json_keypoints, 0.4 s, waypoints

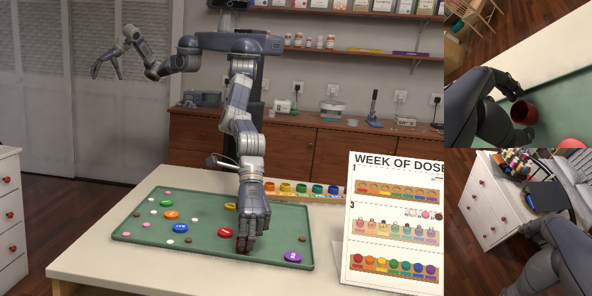R 420 -369 1101, 0 0 -100, 97 -26 0, 96, tips 15 -12 123, 21 106 124, 4 106 125, -13 107 122, -28 104 102. L 472 755 834, 0 0 -100, -52 -86 0, 48, tips 15 -15 124, 24 -79 126, 7 -78 125, -10 -40 66, -21 -39 60. Base. Camera 1013 1368 1290, -57 -77 -27, -81 58 7
{"right": {"points": [419.8, -368.9, 1220.9, 363.9, -354.0, 1100.9, 475.9, -384.0, 1101.0], "thumb": [15.0, -12.1, 123.1], "index": [21.1, 105.7, 124.2], "middle": [4.0, 106.4, 125.3], "ring": [-12.5, 106.7, 121.6], "little": [-28.1, 104.4, 102.2]}, "left": {"points": [472.4, 754.5, 954.1, 454.7, 725.4, 834.1, 489.9, 783.7, 834.1], "thumb": [15.2, -15.4, 124.5], "index": [24.3, -78.6, 125.7], "middle": [6.6, -78.4, 125.0], "ring": [-9.6, -40.1, 66.2], "little": [-21.4, -38.7, 59.6]}, "base": [0.0, 0.0, 0.000]}

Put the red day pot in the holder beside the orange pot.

{"right": {"points": [419.8, -369.1, 1220.9, 363.8, -354.1, 1100.9, 475.9, -384.1, 1100.9], "thumb": [14.9, -12.0, 123.1], "index": [21.1, 105.6, 124.3], "ring": [-12.6, 106.7, 121.6]}, "left": {"points": [472.2, 754.6, 954.5, 458.2, 731.5, 834.5, 486.3, 778.0, 834.6], "thumb": [15.2, -22.1, 124.5], "index": [23.7, -69.6, 125.7], "middle": [6.6, -70.9, 125.0], "ring": [-9.7, -40.0, 65.6], "little": [-21.3, -38.7, 59.6]}}
